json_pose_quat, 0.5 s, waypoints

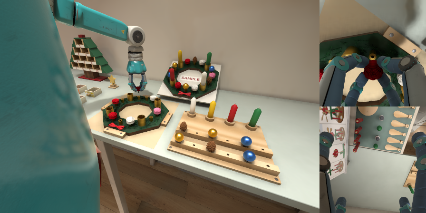R 521 -255 407, 0 0 -100, 0 100 0, 126, tips 0 -73 123, 72 0 123, 0 72 123, -72 0 123. L 362 618 65, 0 1 -100, 92 40 0, 21, tips 0 17 122, 17 0 122, 0 -17 122, -18 0 123. Base. Head 57 31. Camera 126 75 314, 47 72 -51, 83 -55 0
{"right": {"position": [0.521, -0.255, 0.407], "rotation": [0.000, 0.000, -1.000, 0.000], "gripper": 0.126, "thumb": [0.000, -0.073, 0.123], "index": [0.072, 0.000, 0.123], "middle": [0.000, 0.072, 0.123], "ring": [-0.072, 0.000, 0.123]}, "left": {"position": [0.362, 0.618, 0.065], "rotation": [0.004, -0.550, -0.835, -0.001], "gripper": 0.021, "thumb": [0.000, 0.017, 0.122], "index": [0.017, 0.000, 0.122], "middle": [0.000, -0.017, 0.122], "ring": [-0.018, 0.000, 0.123]}, "base": [0.000, 0.000, 0.000], "head": [0.988, 0.539]}

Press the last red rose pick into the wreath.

{"right": {"position": [0.520, -0.256, 0.406]}, "left": {"position": [0.362, 0.618, 0.043], "gripper": 0.008, "thumb": [0.000, 0.007, 0.117], "index": [0.000, 0.000, 0.113], "middle": [0.000, 0.000, 0.113], "ring": [-0.001, 0.000, 0.114]}, "head": [0.987, 0.540]}
